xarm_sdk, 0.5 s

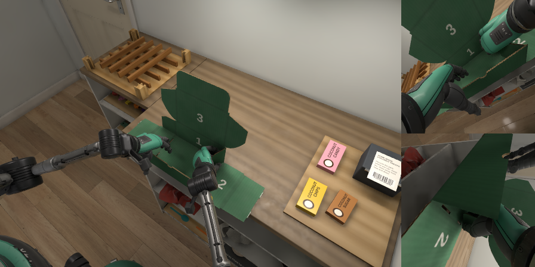R 605 -91 880, 71 -24 -66, 22 97 -11, 0, tips 15 37 124, 21 51 124, 5 51 124, -12 51 121, -28 51 109. L 485 63 924, 1 0 -100, -100 5 -1, 93, tips 15 7 124, 21 -100 125, 4 -102 126, -13 -98 122, -27 -96 107. Base. Camera 221 -337 1610, 49 39 -78, 57 -82 -5
right.set_servo_cartesian([605.3, -90.6, 879.7, -170.2, 48.1, 174.7])
right.set_gripper_position(0)
right.move_thumb(15.1, 37.3, 124.5)
right.move_index(21.0, 51.4, 124.3)
right.move_middle(4.6, 51.2, 124.0)
right.move_ring(-12.1, 50.6, 120.5)
right.move_little(-27.8, 51.5, 108.5)
left.set_servo_cartesian([485.0, 63.0, 924.3, -179.6, 0.0, -92.9])
left.set_gripper_position(821)
left.move_thumb(14.6, 7.0, 124.5)
left.move_index(21.0, -99.7, 125.4)
left.move_middle(3.6, -101.8, 125.8)
left.move_ring(-12.8, -98.3, 122.0)
left.move_little(-27.0, -95.7, 106.6)
base.move(0.0, 0.0, 0.0)

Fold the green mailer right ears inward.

right.set_servo_cartesian([607.6, -92.3, 869.7, -169.5, 48.0, 175.1])
right.move_thumb(17.3, 47.4, 121.2)
right.move_index(21.0, 48.9, 123.5)
right.move_middle(4.7, 50.3, 123.2)
right.move_ring(-12.1, 50.7, 120.5)
right.move_little(-27.2, 51.1, 109.3)
left.set_servo_cartesian([489.4, 69.7, 971.4, -179.3, 0.2, -97.9])
left.set_gripper_position(850)
left.move_thumb(14.6, 12.1, 122.8)
left.move_index(21.0, -105.7, 124.4)
left.move_middle(3.7, -106.1, 125.5)
left.move_ring(-12.8, -106.3, 122.0)
left.move_little(-27.7, -103.7, 102.7)
base.move(-0.1, 0.0, 0.0)
